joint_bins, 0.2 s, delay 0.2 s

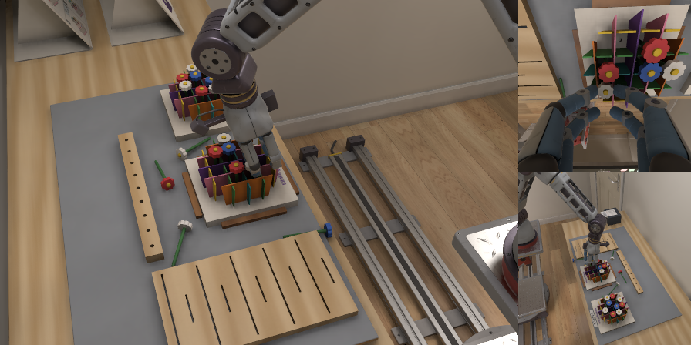R joints 40 33 105 -11 54 58, 627 -352 106, -24 0 -97, -1 -100 0, 19, tips 19 -16 147, 18 19 147, -18 15 146, -18 -15 146. Torso joints 438. Base. Camera 862 333 777, -23 -68 -70, -95 32 0

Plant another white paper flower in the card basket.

128 128 128 128 128 128 57 128 125 128 128 130 128 128 131 128 128 125 128 128 128 128 128
